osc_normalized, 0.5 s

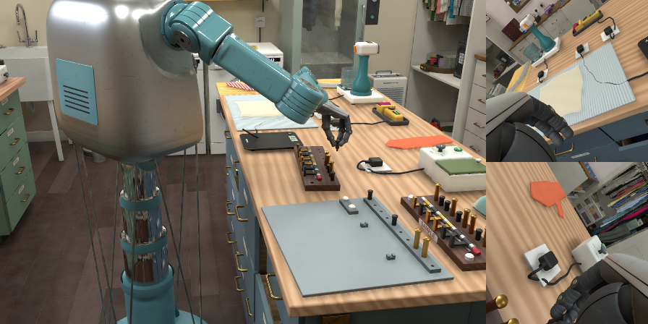R 463 -394 118, -9 -19 -98, 85 -52 3, 3, tips 15 37 124, 23 54 125, 6 56 125. L 481 320 223, 0 0 -100, -97 26 0, 60, tips 15 -9 125, 21 -84 126, 4 -85 125. Base. Camera -800 -1141 632, 69 62 -37, 67 -74 0

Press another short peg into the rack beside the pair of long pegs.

[0.248, 0.387, -0.267, 0.001, -0.013, -0.031, 1.00, -0.007, -0.008, -0.001, 0.000, 0.000, 0.000, 0.000, 0.000, 0.000, 0.000, 0.000, 0.000, 0.000, 0.000, 0.000, -0.25, 0.000, 0.000, 0.000, 0.000, 0.000, 0.000, 0.000, 0.000, 0.000, 0.000, 0.000, 0.000]
